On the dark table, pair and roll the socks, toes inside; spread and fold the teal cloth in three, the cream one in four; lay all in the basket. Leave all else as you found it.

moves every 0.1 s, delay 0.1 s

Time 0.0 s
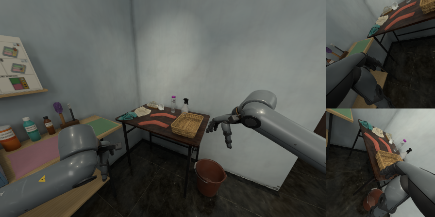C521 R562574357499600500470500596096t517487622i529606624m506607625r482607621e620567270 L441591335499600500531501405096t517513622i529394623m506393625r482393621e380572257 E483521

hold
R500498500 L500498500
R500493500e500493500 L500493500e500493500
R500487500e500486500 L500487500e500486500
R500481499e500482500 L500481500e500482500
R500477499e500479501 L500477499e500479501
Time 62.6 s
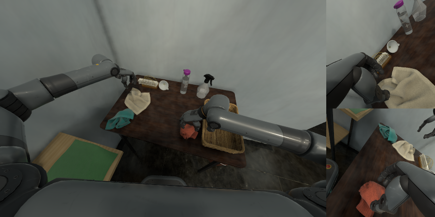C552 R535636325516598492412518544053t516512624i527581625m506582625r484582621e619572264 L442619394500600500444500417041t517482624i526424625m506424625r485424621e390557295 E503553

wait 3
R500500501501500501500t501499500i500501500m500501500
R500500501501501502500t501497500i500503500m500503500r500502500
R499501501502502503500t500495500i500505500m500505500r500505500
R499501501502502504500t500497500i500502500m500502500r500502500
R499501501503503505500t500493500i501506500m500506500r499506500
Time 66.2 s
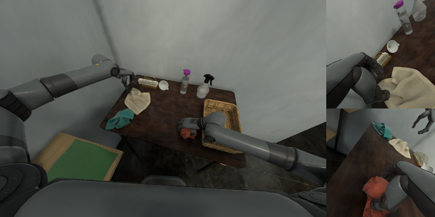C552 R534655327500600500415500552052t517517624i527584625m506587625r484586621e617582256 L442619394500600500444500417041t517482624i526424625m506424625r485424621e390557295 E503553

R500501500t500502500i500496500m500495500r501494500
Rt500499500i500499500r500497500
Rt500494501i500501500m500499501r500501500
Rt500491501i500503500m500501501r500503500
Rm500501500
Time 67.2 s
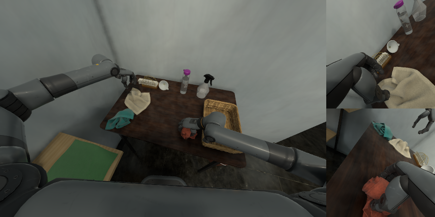C552 R534655327500600500415500552047t517516624i526579625m506580625r485578621e617582256 L442619394500600500444500417041t517482624i526424625m506424625r485424621e390557295 E503553

Rt500512498i499493499m500495499r500496500
Rt500509498i500494499m500495499r500495500
Ri500495500m500495500r500495500
Rt501505499i500495500m500496500r500496500
Rt501505500i500496500m500496500r500497500
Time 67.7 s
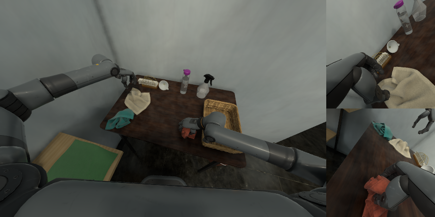C552 R534655327500600500415500552024t517531621i526570624m506572624r485570621e617582256 L442619394500600500444500417041t517482624i526424625m506424625r485424621e390557295 E503553

Rt501505499i500495499m500496499r500497500
R500501500t500505499i500495499m500496500r500496500
Rt500505499
Ri500497500m500497500r500497500
Rt500504500i500496500
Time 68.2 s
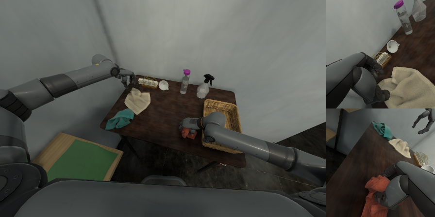C552 R534655327500600500415500552014t518536621i525565624m506567624r486565621e617582256 L442619394500600500444500417041t517482624i526424625m506424625r485424621e390557295 E503553

Rm500497500r500498500
Rt500504499i500495499m500497500r500497500
R501496500t501505499m500497500r500497500
R501491500t500504499r500497500
R500482500t500502500
R499476500t500501500i500498500
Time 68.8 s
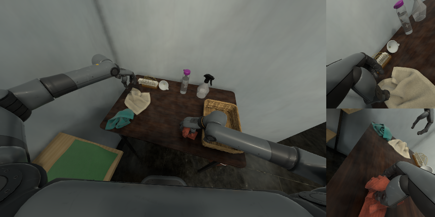C553 R534652327500600500415500552012t517537622i525564624m506565624r486562621e618581256 L442619394500600500444500417041t517482624i526424625m506424625r485424621e390557295 E503553

R500475500t500499501i500499500r500499500
R500479500t500499501r500499500
R500488500t500499500i500499500
Rt500499500r500498500
hold
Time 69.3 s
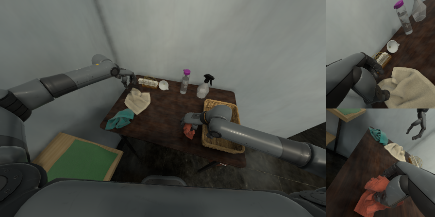C552 R534642327500600500415500552015t517533623i525564624m506564624r486560621e620576257 L442619394500600500444500417041t517482624i526424625m506424625r485424621e390557295 E503553

hold
Ri500500501
Rt500499500
R501496500
R502491499500499500500i500499499
R504482499499499499500
R507473498499499498500e507475502
R511468497499498498500
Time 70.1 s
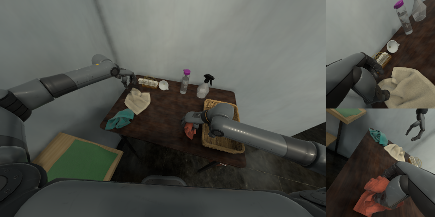C552 R535638326500600500414501551017t517531623i525564625m506564624r486559621e621572257 L442619394500600500444500417041t517482624i526424625m506424625r485424621e390557295 E503553

R516466496499498498500
R524472494498498498500
R533481491498497498500
R542490489498497498500
R548497488498497498500
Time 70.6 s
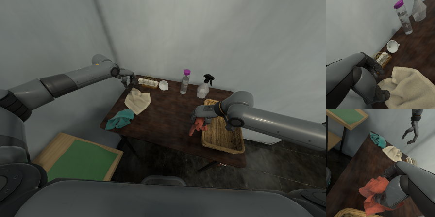C553 R549622323505600498412505547017t517531623i525564624m506564624r486559621e626545249 L442619394500600500444500417041t517482624i526424625m506424625r485424621e390557295 E503553

R549501488498498498500
R548503488499498498500
R541510489499498498500
R531518491498498498500
R520528494499499499500
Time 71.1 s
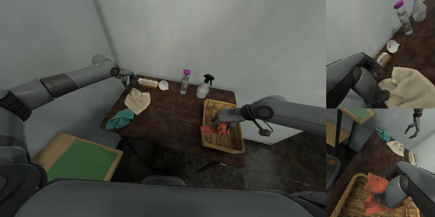C552 R574625317509600496410509543017t517531623i525564624m506564624r486559621e624529241 L442619394500600500444500417041t517482624i526424625m506424625r485424621e390557295 E503553

R509535498500499501500
R501535499501500503500
R497532500503500505500
R494527501504500507500
R492523501505500509500
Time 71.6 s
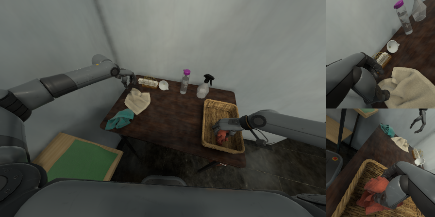C552 R576643316503600498409503542017t517531623i525564624m506564624r486559621e626543243 L442619394500600500444500417041t517482624i526424625m506424625r485424621e390557295 E503553

R493519502504500508500
R494515501503500507500t500501500
R496509501502500504500t500500501i500501500r500501500
Rt500499500m500501500r500504500
R500499500501500501500t500495500i500504500m500504500r499508500
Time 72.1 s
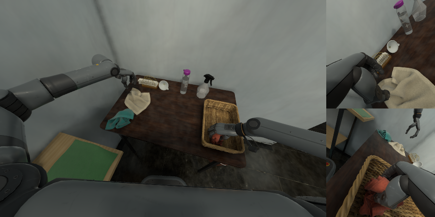C552 R573651317491599504410490542017t517531624i525564624m506564624r486559621e627551243 L442619394500600500444500417041t517482624i526424625m506424625r485424621e390557295 E503553

Rt500498500i500501500m500501501r500505500
Rt500493500i500505500m500505500r499508500
Rt500498500i500501500m500501500r500502500
R501500499t500494500i501506500m500506500r499507500
R501499499500500501500t500499500i500501500m500501500r500501500
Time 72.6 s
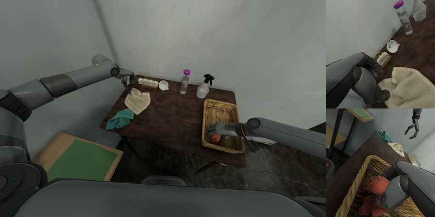C552 R573651317490599505410489542028t517525623i526569625m506569624r486568621e627550243 L442619394500600500444500417041t517482624i526424625m506424625r485424621e390557295 E503553

Rt500494500i501506500m500506500r499506500
Rt500499500i500501500m500501500r500501500
Rt500494500i501505500m500506500r499506500
R501499500501500501500t500499500i500501500m500501500r500501500
Rt500494500i501506500m500506500r499506500
